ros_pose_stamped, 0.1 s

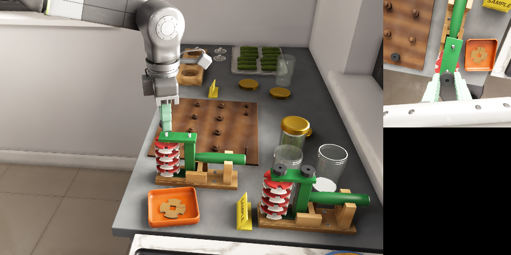R 528 -319 168, -1 0 -100, -68 -74 0, 25. Base. Camera 28 -770 596, 67 50 -55, 60 -80 -1
pose: {position: {x: 0.5281, y: -0.3191, z: 0.1680}, orientation: {x: 0.932, y: -0.364, z: -0.005, w: 0.000}}
gripper: {position: 0.0252}
base: {forward: 0.0000, left: 0.0000, turn_left: 0.000}

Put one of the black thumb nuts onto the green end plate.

pose: {position: {x: 0.5282, y: -0.3198, z: 0.1540}, orientation: {x: 0.932, y: -0.364, z: -0.004, w: 0.000}}
gripper: {position: 0.0193}
base: {forward: -0.0001, left: 0.0000, turn_left: 0.000}
